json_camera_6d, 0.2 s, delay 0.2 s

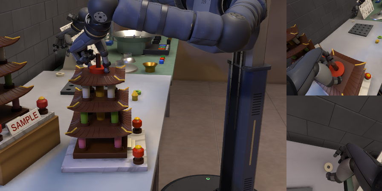R -401 -209 1831, -12 99 9, -91 -15 39, 35, tips 15 12 124, 16 81 125, 6 43 74, -10 40 66, -22 39 59. L -129 -81 1042, 21 79 58, 81 20 -55, 31, tips 15 -14 125, 15 -76 125, 7 -44 64, -10 -42 57, -22 -42 52. Base. Camera 540, 0 -94 -34
{"right": {"position": [-0.401, -0.209, 1.831], "rotation": [-0.403, 0.037, -0.915, -0.907, -0.151, 0.393], "gripper": 0.035, "thumb": [0.015, 0.012, 0.124], "index": [0.016, 0.081, 0.125], "middle": [0.006, 0.043, 0.074], "ring": [-0.010, 0.040, 0.066], "little": [-0.022, 0.039, 0.059]}, "left": {"position": [-0.129, -0.081, 1.042], "rotation": [0.548, -0.586, 0.597, 0.811, 0.197, -0.551], "gripper": 0.031, "thumb": [0.015, -0.014, 0.125], "index": [0.015, -0.076, 0.125], "middle": [0.007, -0.044, 0.064], "ring": [-0.010, -0.042, 0.057], "little": [-0.022, -0.042, 0.052]}, "base": [0.000, 0.000, 0.000]}

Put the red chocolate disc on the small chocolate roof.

{"right": {"position": [-0.419, -0.154, 1.866], "rotation": [-0.463, 0.001, -0.886, -0.873, -0.170, 0.456], "gripper": 0.036, "thumb": [0.015, 0.011, 0.124], "index": [0.016, 0.081, 0.125], "middle": [0.006, 0.043, 0.075], "ring": [-0.010, 0.040, 0.066], "little": [-0.021, 0.038, 0.059]}, "left": {"position": [-0.129, -0.081, 1.042], "rotation": [0.549, -0.587, 0.596, 0.811, 0.199, -0.551], "gripper": 0.017, "thumb": [0.015, -0.022, 0.124], "index": [0.016, -0.069, 0.125], "middle": [0.007, -0.044, 0.064], "ring": [-0.010, -0.041, 0.057], "little": [-0.021, -0.042, 0.052]}, "base": [0.000, 0.000, 0.000]}
